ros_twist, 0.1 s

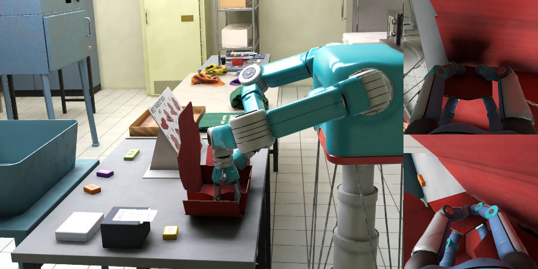R 455 -139 40, 75 1 -67, -47 71 -52, 1, tips 0 -6 122, 6 0 122, 0 9 124, -7 0 122. L 408 109 42, -8 0 -100, 70 71 -6, 26, tips 0 20 123, 20 0 123, 0 -20 123, -20 0 123. Base. Camera 333 1661 714, 9 -96 -28, -100 -8 -4

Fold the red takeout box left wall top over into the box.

right_twist: {linear: {x: 0.000, y: 0.000, z: 0.000}, angular: {x: 0.00, y: 0.00, z: 0.00}}
right_gripper: {position: 0.000}
right_thumb: {thumb_x: 0.000, thumb_y: 0.000, thumb_z: 0.000}
right_index: {index_x: 0.000, index_y: 0.000, index_z: 0.000}
right_middle: {middle_x: 0.000, middle_y: 0.000, middle_z: 0.000}
right_ring: {ring_x: 0.000, ring_y: 0.000, ring_z: 0.000}
left_twist: {linear: {x: 0.000, y: 0.000, z: 0.000}, angular: {x: 0.00, y: 0.00, z: 0.00}}
left_gripper: {position: 0.026}
left_thumb: {thumb_x: 0.000, thumb_y: 0.000, thumb_z: 0.000}
left_index: {index_x: 0.000, index_y: 0.000, index_z: 0.000}
left_middle: {middle_x: 0.000, middle_y: 0.000, middle_z: 0.000}
left_ring: {ring_x: 0.000, ring_y: 0.000, ring_z: 0.000}
cmd_vel: {linear: {x: 0.000, y: 0.000}, angular: {z: 0.00}}
